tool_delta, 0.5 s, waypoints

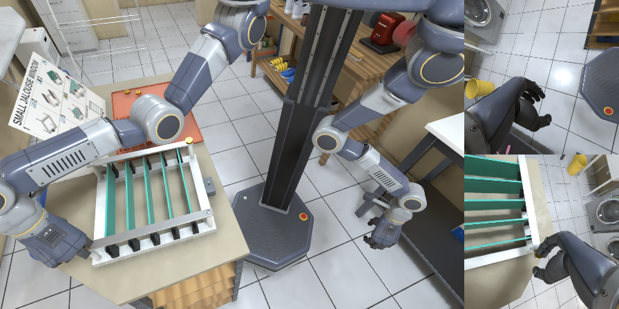R -363 546 195, -42 88 21, 79 47 -40, 26, tips 15 25 124, 24 66 125, 7 67 125, -10 41 66, -21 39 60. L 523 841 341, 14 91 40, 31 -42 85, 38, tips 15 -20 124, 21 -73 125, 4 -74 125, -12 -74 122, -28 -76 110. Base. Camera 1547, 1 77 64, 100 -1 0

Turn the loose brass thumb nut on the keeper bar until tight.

R513509503501556605504t500501500i500506502m499503502r500500500l499500499 L500500500500500500501t500500500i500500501m500500500r500500500l500500500 B500500500
